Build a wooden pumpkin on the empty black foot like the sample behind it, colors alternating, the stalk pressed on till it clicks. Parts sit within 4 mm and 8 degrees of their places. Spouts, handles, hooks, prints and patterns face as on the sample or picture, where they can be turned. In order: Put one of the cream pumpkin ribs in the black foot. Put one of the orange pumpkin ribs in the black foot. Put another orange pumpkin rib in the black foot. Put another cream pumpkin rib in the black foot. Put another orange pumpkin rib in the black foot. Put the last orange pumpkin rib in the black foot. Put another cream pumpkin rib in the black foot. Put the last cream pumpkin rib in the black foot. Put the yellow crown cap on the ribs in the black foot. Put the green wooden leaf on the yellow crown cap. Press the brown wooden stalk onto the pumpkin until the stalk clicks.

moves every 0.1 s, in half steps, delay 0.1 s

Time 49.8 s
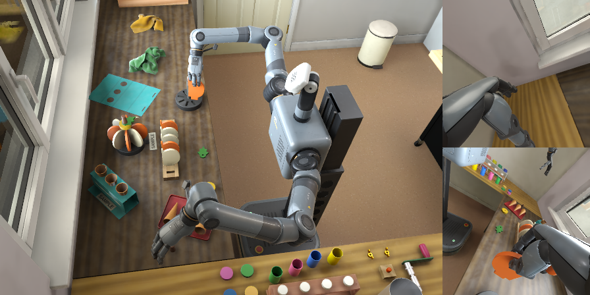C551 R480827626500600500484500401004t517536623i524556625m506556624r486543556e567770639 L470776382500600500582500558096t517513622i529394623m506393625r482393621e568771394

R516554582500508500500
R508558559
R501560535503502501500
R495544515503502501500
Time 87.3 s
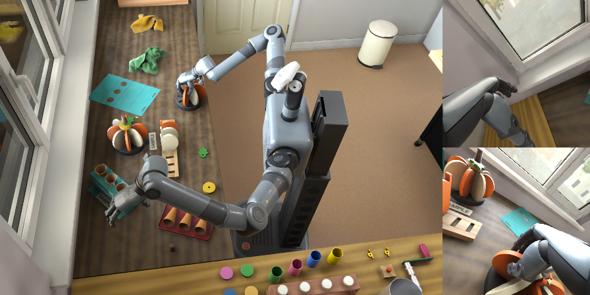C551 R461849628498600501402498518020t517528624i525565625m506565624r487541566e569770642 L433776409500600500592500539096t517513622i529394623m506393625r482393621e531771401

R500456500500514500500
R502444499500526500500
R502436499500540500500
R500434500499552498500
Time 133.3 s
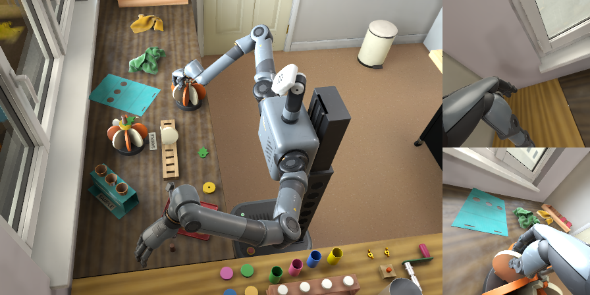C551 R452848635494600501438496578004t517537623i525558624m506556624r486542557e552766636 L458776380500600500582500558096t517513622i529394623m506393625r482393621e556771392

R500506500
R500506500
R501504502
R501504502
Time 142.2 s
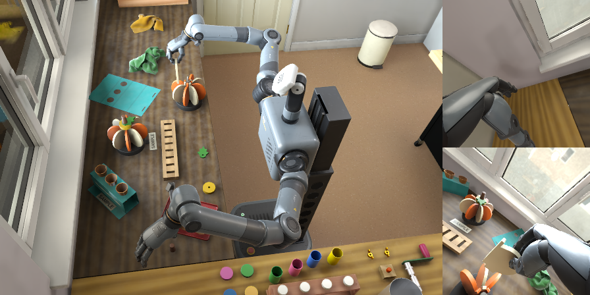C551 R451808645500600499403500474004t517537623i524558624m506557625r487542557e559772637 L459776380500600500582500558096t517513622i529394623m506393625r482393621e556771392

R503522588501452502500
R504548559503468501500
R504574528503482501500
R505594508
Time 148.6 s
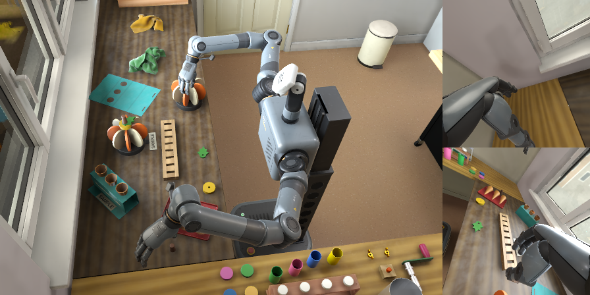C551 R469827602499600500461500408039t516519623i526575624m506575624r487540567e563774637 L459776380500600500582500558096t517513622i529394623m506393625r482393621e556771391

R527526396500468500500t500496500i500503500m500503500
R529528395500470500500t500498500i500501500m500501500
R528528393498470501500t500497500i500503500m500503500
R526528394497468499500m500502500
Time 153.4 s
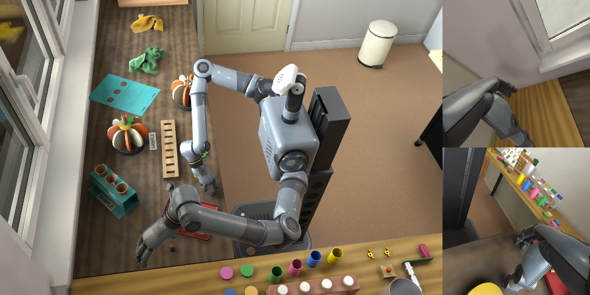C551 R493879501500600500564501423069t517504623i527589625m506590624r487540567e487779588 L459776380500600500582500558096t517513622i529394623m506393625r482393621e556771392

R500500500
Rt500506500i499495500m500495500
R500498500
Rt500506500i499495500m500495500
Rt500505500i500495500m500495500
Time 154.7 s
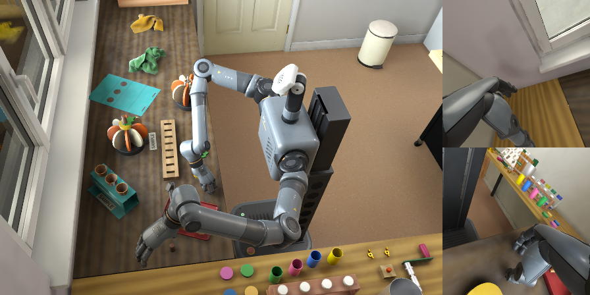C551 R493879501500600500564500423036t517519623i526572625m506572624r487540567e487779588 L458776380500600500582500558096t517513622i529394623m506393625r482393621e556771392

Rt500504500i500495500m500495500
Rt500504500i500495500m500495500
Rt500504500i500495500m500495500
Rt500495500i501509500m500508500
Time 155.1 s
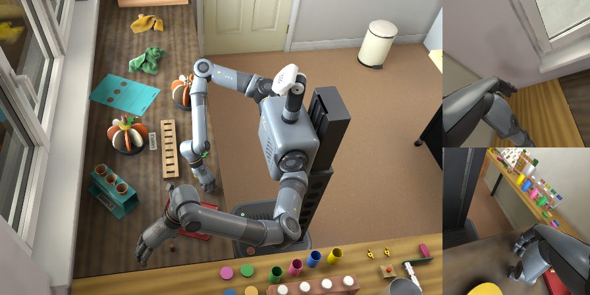C551 R493879501500600500564500423026t517524623i525566625m506566625r487540567e487779588 L458776380500600500582500558096t517513622i529394623m506393625r482393621e556771392

R500498500t500488500i501516500m500516500
Rt500483500i502520500m500520500
Rt500485500i501515500m500516500
hold
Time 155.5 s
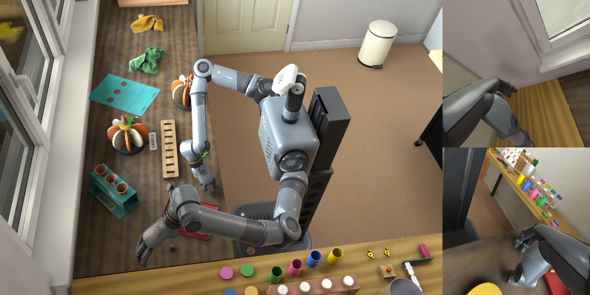C551 R493879501500600500564500423065t517506624i527588625m506588625r487540567e487779588 L458776380500600500582500558096t517513622i529394623m506393625r482393621e556771392

hold
hold
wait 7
R501496502
R501490502
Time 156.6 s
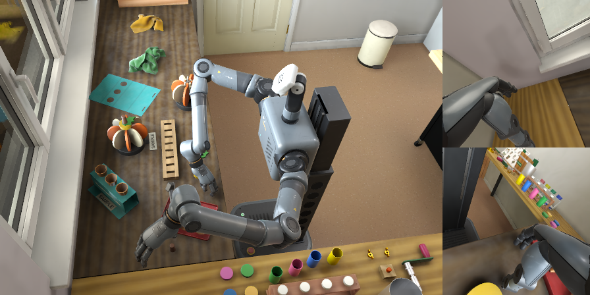C551 R493878501500600500564500423070t517503623i527589625m506590625r487540567e487779588 L458776380500600500582500558096t517513622i529394623m506393625r482393621e556771392

R500480500
R500472500
R500470500
R501476502
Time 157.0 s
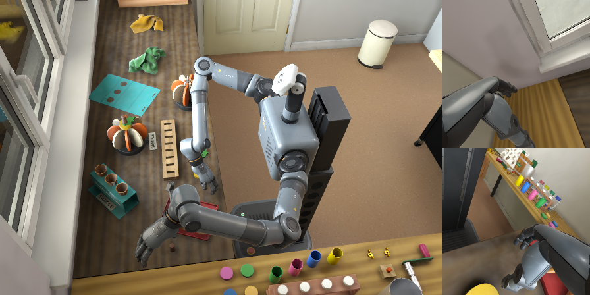C551 R493874501500600500564500423070t517503623i527589625m506590625r487540567e488776590 L458776380500600500582500558096t517513622i529394623m506393625r482393621e556771392

R501486502
R500494500
hold
hold
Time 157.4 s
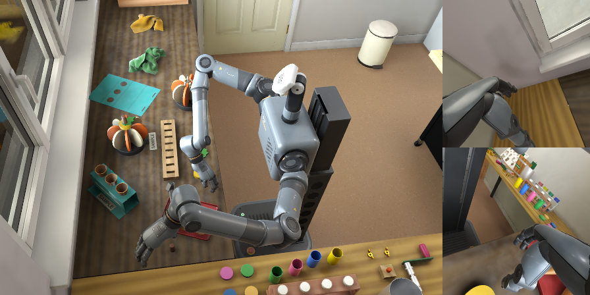C551 R493871501500600500564500423070t517503623i527589625m506590625r487540567e488775591 L458776380500600500582500558096t517513622i529394623m506393625r482393621e556771392

R495496508
R490492518
R476492541e515496535
R464496563e523498552
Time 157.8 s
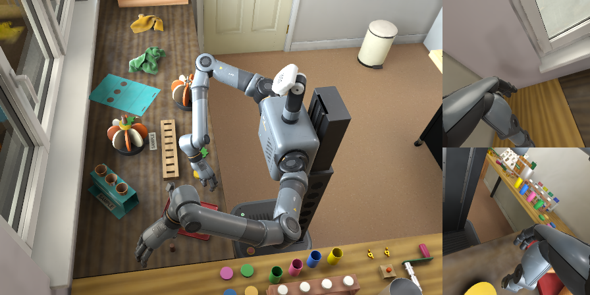C551 R491870504500600500564500423070t517503623i527589625m506590625r487540567e490775595 L458776379500600500582500558096t517513622i529394623m506393625r482393621e556771392

R458504573e525506555
R461510569499500498500e522506543
R472512546e514506527
R486510523
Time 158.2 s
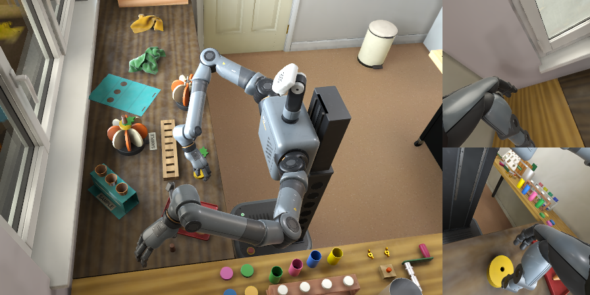C551 R483871519501600499564499423070t517503623i527589625m506590625r487540567e494777604 L458776380500600500582500558096t517513622i529394623m506393625r482393621e556771392

R495506508501500502500
R498502501
hold
hold
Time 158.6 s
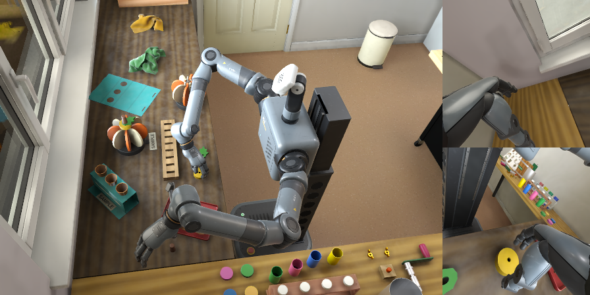C551 R482872520500600499564500423070t517503623i527589625m506590625r487540567e495777605 L458776380500600500582500558096t517513622i529394623m506393625r482393621e556771392

hold
R500502500
R502506499
R503510501
R501510502
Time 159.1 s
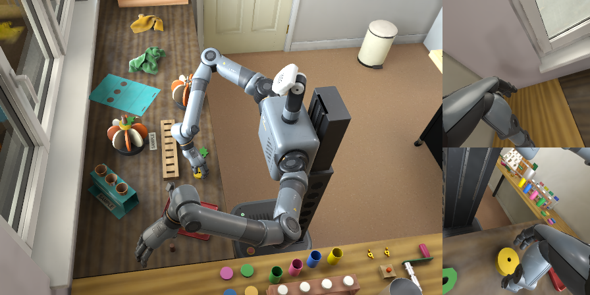C551 R482874520500600500564500423070t517503623i527589625m506590625r487540567e494778605 L459776380500600500582500558096t517513622i529394623m506393625r482393621e556771392

R500510500
R500510500
R501510502
R501510502
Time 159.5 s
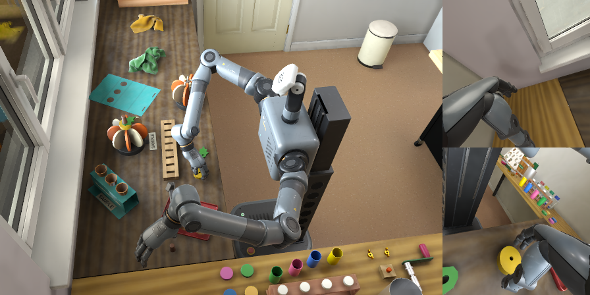C551 R482876521500600500564500423070t517503623i527589625m506590625r487540567e494779604 L458776380500600500582500558096t517513622i529394623m506393625r482393621e556771392

R500510500
R500510500
R500510500
R500510500
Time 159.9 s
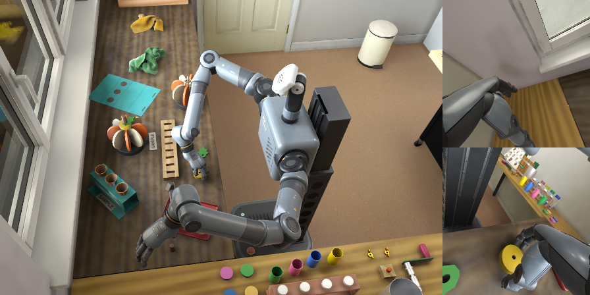C551 R482878521500600500564500423070t517503623i527589625m506590625r487540567e493780604 L458776380500600500582500558096t517513622i529394623m506393625r482393621e556771392

R500510500
R500510500
R500510500
R501500502
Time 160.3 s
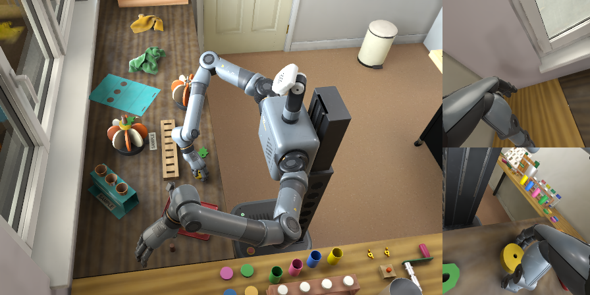C551 R482879520499600500564501423070t517503623i527589625m506590625r487540567e493781603 L459776380500600500582500558096t517513622i529394623m506393625r482393621e556771392

hold
hold
hold
R500500500
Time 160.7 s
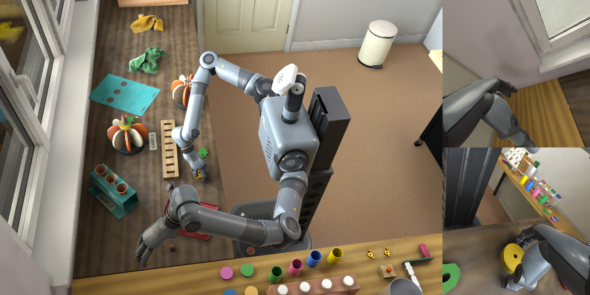C551 R482879521500600500564500423070t517503623i527589625m506590625r487540567e493781604 L459776380500600500582500558096t517513622i529394623m506393625r482393621e556771392

hold
Rt500506500i500496500m500495500
R500498500
Rt500506500i500496500m500495500
Rt500505500i500496500m500495500
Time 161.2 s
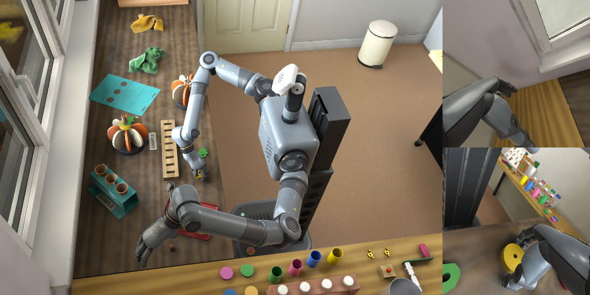C551 R482879521500600500564500423061t517508623i527586625m506586625r487540567e493781604 L458776380500600500582500558096t517513622i529394623m506393625r482393621e556771392

Rt500505500i500496500m500495500
Ri500496500m500495500
Rt500499500i500499500m500498500
Rt500505500i500498500m500498500r500500499
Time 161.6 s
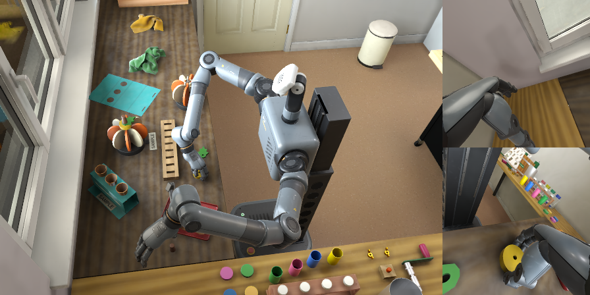C551 R482879521500600500564500423055t517511624i527582625m506581625r487540566e493781604 L458776380500600500582500558096t517513622i529394623m506393625r482393621e556771392

Rt501512499i500495500m500496499r500500497
Rt501517498i500493499m500493498
Rr500500497
Rt501516498i499491499m500491498r500500497
Rr500500497
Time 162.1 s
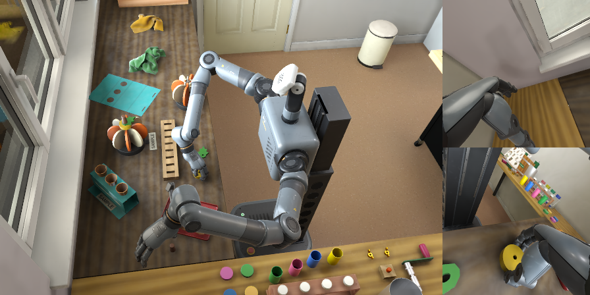C551 R482879521500600500564500423051t517513623i527582624m506581624r487540562e493781604 L458776380500600500582500558096t517513622i529394623m506393625r482393621e556771392

Rr500500497
Rr500500497
R500494500502500499500
R500486500503500501500r500501498
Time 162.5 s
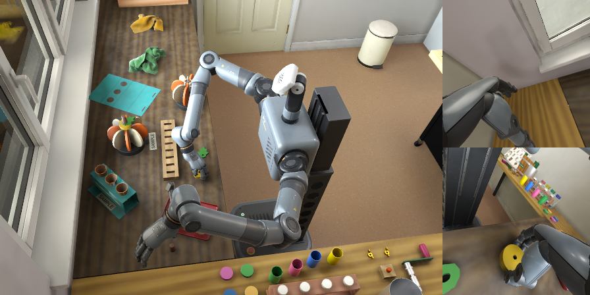C551 R482879521500600500564500423051t517513623i527582624m506580624r487540559e493781604 L458776380500600500582500558096t517513622i529394623m506393625r482393621e556771392

R500470500
R500450500
R500428500r500501499e517464516
R501410502e521454515
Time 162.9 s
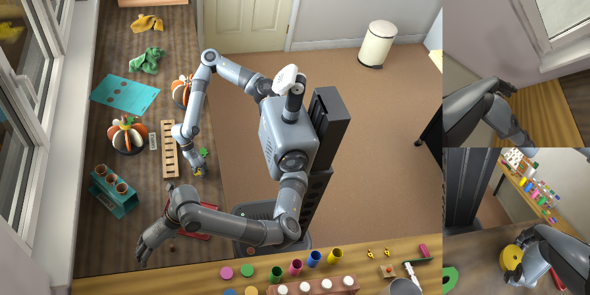C551 R482870521500600501564501423051t517513623i527582624m506580624r487541558e496775606 L458776380500600500582500558096t517513622i529394623m506393625r482393621e556771392

R500404512502502499500e529456524
R497412530502506499500e539464537
R492428552500512500500e552472550
R487446578500520500500e569480561
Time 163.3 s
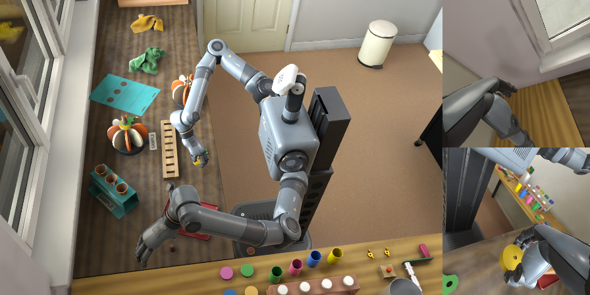C551 R481850525499600501561501421051t517513623i527582624m506580624r487542557e505767614 L458776379500600500582500558096t517513622i529394623m506393625r482393621e556771391

R485460597502524499500e582488567
R483464602502524499500e586494562
R483466602502526499500
R483468602502526499500
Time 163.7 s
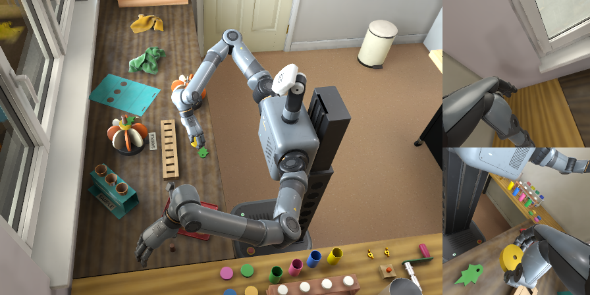C551 R478840546499600501546501411051t517513623i527582624m506580624r487542557e524765628 L458776380500600500582500558096t517513622i529394623m506393625r482393621e556771392

R483470605502526499500
R483474605500524500500
R482476608500524500500
R482478608502526499500
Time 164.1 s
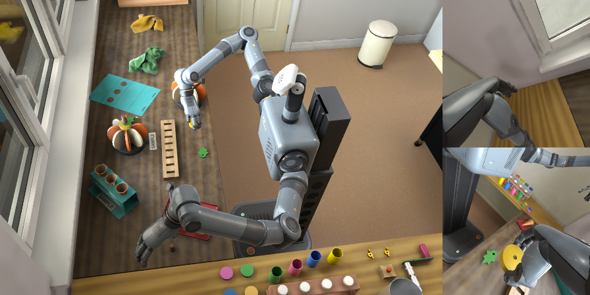C551 R475834569500600500527500404051t517513623i527582624m506580624r487542557e541767634 L458776380500600500582500558096t517513622i529394623m506393625r482393621e556771392

R482480608502526499500
R481478606502526499500
R483478605502526499500
R483480605500524500500e529512505
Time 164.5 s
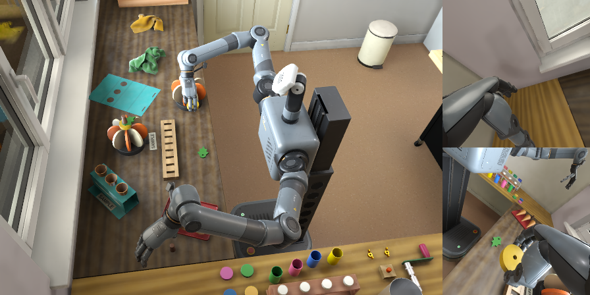C551 R472829593500600500507500400051t517513623i527582624m506580624r487542557e551767636 L458776380500600500582500558096t517513622i529394623m506393625r482393621e556771392

R484484607501524502500e521510503
R482488608501526502500
R482492608502526499500
R481492606502524499500
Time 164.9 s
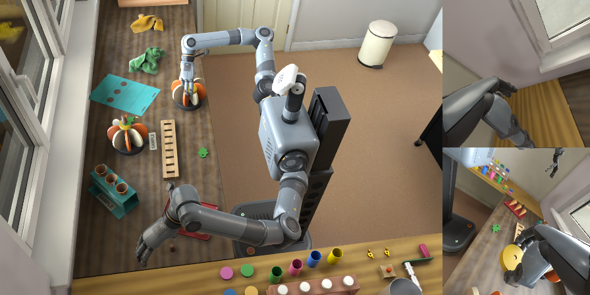C551 R468826617500600500487500401051t517513623i527582624m506580624r487542557e554769636 L459776380500600500582500558096t517513622i529394623m506393625r482393621e556771392

R482498603500524500500
R483502598501524502500
R487510578501520502500
R492522552500512500500
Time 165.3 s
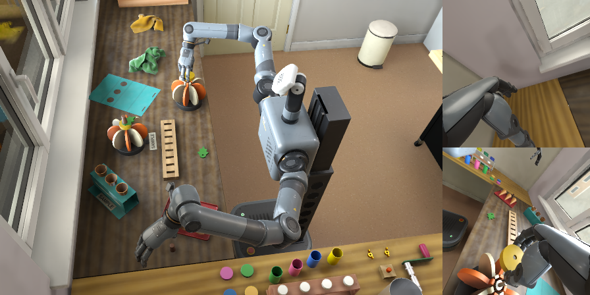C551 R465826639500600500469500405051t517513623i527582624m506580624r487542557e551768636 L458776380500600500582500558096t517513622i529394623m506393625r482393621e556771392

R496526528502506499500
R496522509
R498512501
hold
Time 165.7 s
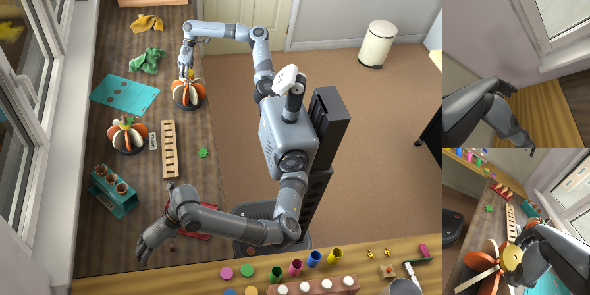C551 R464831644501600500466501406051t517513623i527582624m506580624r487542557e549768636 L458776380500600500582500558096t517513622i529394623m506393625r482393621e556771392

R502500499
hold
hold
R500502500
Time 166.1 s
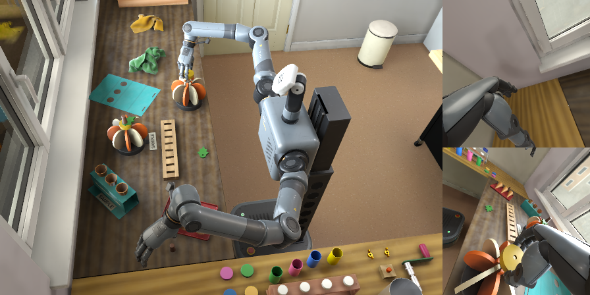C551 R464831644500600501466501406051t517513623i527582624m506580624r487542557e549768636 L458776380500600500582500558096t517513622i529394623m506393625r482393621e556771392

R499504498
R499508498
R499510498503500501500
R499510498
